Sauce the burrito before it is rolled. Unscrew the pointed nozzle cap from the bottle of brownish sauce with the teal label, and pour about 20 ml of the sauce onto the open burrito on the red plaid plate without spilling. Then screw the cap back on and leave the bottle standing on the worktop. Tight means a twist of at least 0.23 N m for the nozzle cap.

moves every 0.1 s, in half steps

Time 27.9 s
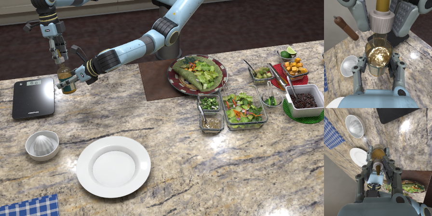C547 R406758545517591462516535592026e426738633 L406780536419557509532531590049e504762591

R493450522 L552478497494512506500
R493452520 L578468495493516509500
R495464514 L598464498493520511500
R497480508 L606466501491522513500
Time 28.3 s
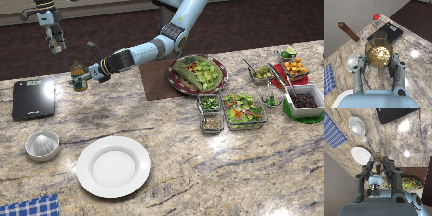C547 R404750548517591462516535592026e424735633 L419775535417554513537537585049e513769589

L606470503491524513500
L607474509491524513500
L609478513491524513500
R502498502 L609486519489526513500
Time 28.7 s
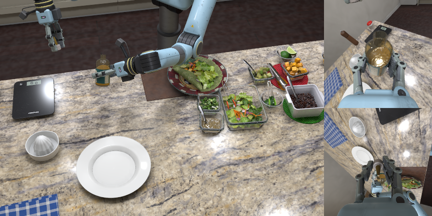C547 R404748549517591463516535592026e423735633 L444769537415547525548547574049e531775585

R502498502 L610490523489526515500
L610494529489526515500
L609500535489526513500
L605508539491526513500
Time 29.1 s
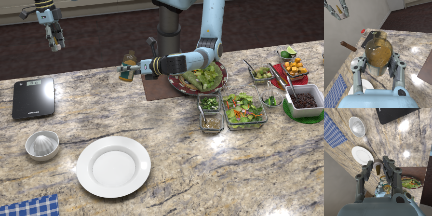C547 R404748549517591463516535592026e424735633 L465768542416542535554557561049e552780584

L603512543491526513500
L601518547491526513500
L598522550489524513500
L594528554489524515500
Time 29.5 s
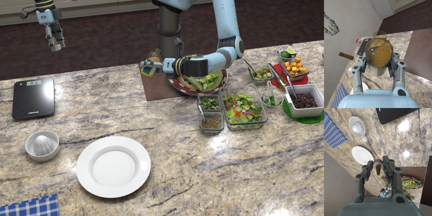C547 R404748549517591463516535592026e424735633 L489772553420538547559568545049e575780588

L592532558491524513500
L588536560491524513500
L584538563491524513500
L580544565491522511500
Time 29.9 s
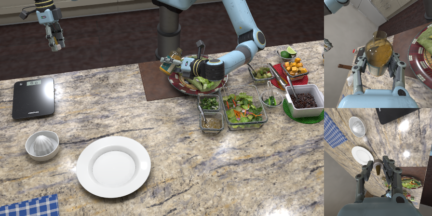C547 R404748549517591462516535592026e424735633 L505779564425535556558575531049e596776595

L578546565491520511500
L568542560493518509500
L553536551493516509500
L528524528491510511500
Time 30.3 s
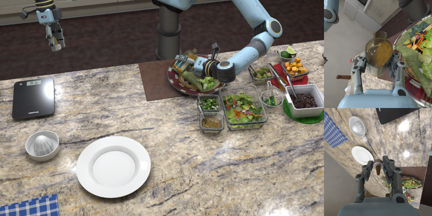C547 R404748549517591462516535592026e424735633 L520788577431533564556581519050e611769602

L507512508489504515500
L496506496487502517500
L494506496487500519500
L496504498489500517500
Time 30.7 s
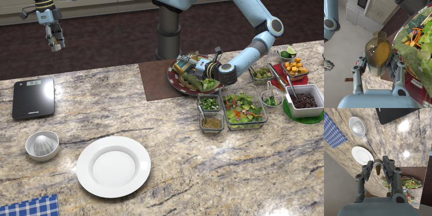C547 R404748549517591462516535592026e424735633 L522791578429530564545589509050e612769604

L498502498493500513500
hold
L500500500498498502500
hold
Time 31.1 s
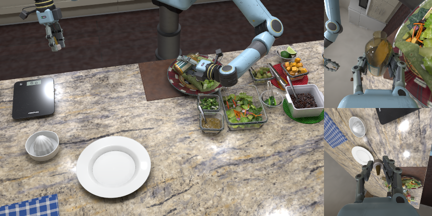C547 R404748549517591462516535592026e424735633 L521792578427527563540592506050e612770605

L500498502
hold
hold
hold
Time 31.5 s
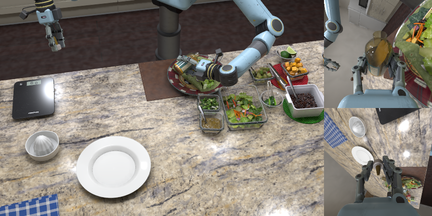C547 R404748549517591462516535592026e424735633 L521792578427528562539592506050e613769605

hold
hold
hold
hold
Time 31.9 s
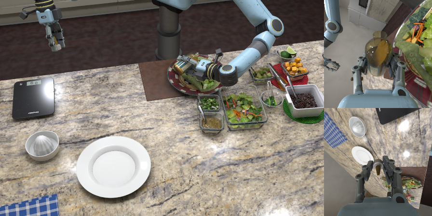C547 R404748549517591462516535592026e424735633 L521792578427528562539592506050e613769605

hold
L504502506493500511500
L507502510485500523500
L505500508482500527500
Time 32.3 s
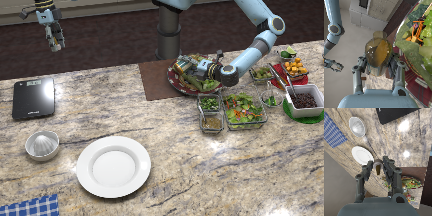C547 R404748549517591462516535592026e424735633 L522792579424525561532595501050e615768606

L500498502482500525500
L498496498485500519500
L498494498491500515500
L500496500495500508500
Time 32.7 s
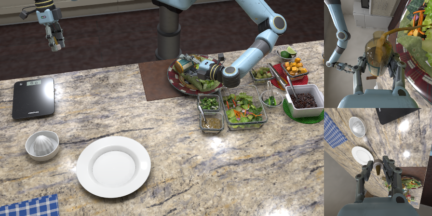C547 R404748549517591462516535592026e424735633 L522792579421519558517598490050e616768607

L500498502
hold
hold
hold
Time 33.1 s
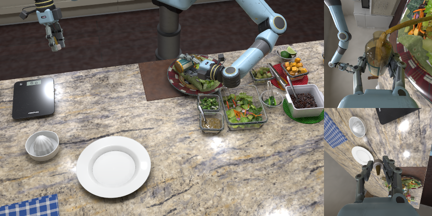C547 R404748549517591462516535592026e424735633 L522792579421519558515598489049e616768607

hold
hold
hold
hold
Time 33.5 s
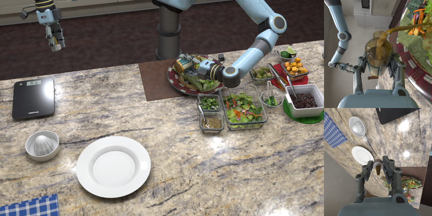C547 R404748549517591462516535592026e424735633 L522792579421519558515598490049e616768607

hold
hold
hold
hold
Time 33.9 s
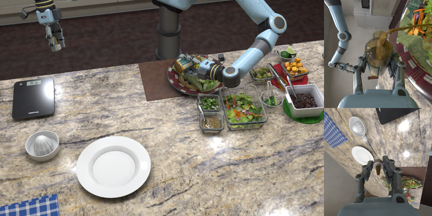C547 R404748549517591462516535592026e424735633 L522792579421519558515598490049e616768607

hold
hold
hold
hold
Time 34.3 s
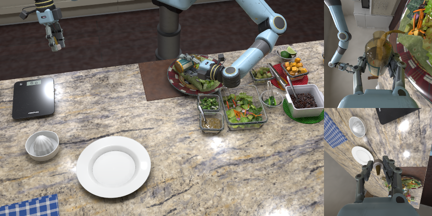C547 R404748549517591462516535592026e424735633 L522792579421519558515598490049e616768607

L500498502502500498500
L502502502507500489500
L502504502515500479500
L504502504518500473500
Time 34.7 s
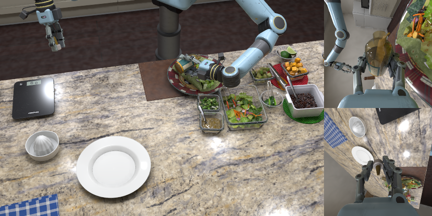C547 R404748549517591462516535592026e424735633 L522792579422522559523597495049e615768607

L506498506520500471500
L508496505520500469500
L506494506518502471500
L504494504511502483500
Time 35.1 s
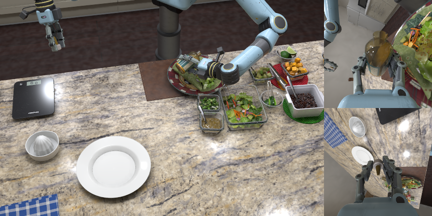C547 R404748549517591462516535592026e424735633 L523792580428530563545589509049e615766605

hold
hold
L500498502500500500500
hold
